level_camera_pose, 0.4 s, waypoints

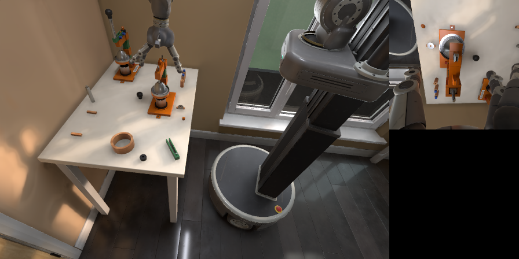R -126 443 797, -7 100 1, -99 -7 7, 152, tips 0 -91 177, 30 125 157, 0 90 178, -30 122 160. Base. Camera 1426, 6 74 67, 100 -8 0
R469611449493600501401493507152t500500500i500500500m500500500r500500500 B500500500

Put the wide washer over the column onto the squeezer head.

R469601449493600500400493504127t500516499m500482500r500503497
